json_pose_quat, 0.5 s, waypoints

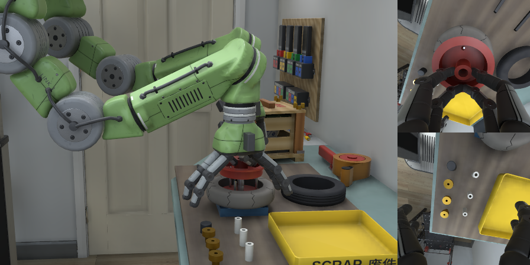R 447 -219 116, 1 -3 -100, 97 23 0, 126, tips 18 -95 131, 18 96 133, -18 96 133, -18 -94 134. L 504 -20 135, 7 -10 -99, 87 49 1, 23, tips 18 18 146, 18 -21 146, -18 -6 145, -18 4 145. Base. Camera 275 -1089 442, 11 97 -22, 99 -11 1
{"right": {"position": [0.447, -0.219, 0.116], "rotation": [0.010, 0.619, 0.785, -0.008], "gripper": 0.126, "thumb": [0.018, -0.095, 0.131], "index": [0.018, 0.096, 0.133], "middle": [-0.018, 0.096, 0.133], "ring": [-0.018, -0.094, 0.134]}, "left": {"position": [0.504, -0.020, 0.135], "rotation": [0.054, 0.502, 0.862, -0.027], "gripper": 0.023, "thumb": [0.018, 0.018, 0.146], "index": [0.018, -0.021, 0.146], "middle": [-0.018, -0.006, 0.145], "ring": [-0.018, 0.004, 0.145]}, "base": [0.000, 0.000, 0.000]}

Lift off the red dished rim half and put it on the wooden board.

{"right": {"position": [0.473, -0.102, 0.113], "rotation": [0.065, 0.498, 0.864, -0.036], "thumb": [0.018, -0.095, 0.133], "middle": [-0.018, 0.095, 0.134], "ring": [-0.018, -0.095, 0.133]}, "left": {"position": [0.495, 0.042, 0.159], "rotation": [0.050, 0.497, 0.866, -0.028], "gripper": 0.008, "thumb": [0.018, -0.004, 0.136], "index": [0.018, 0.011, 0.131], "middle": [-0.018, 0.022, 0.127], "ring": [-0.018, -0.025, 0.126]}, "base": [0.000, -0.001, 0.000]}
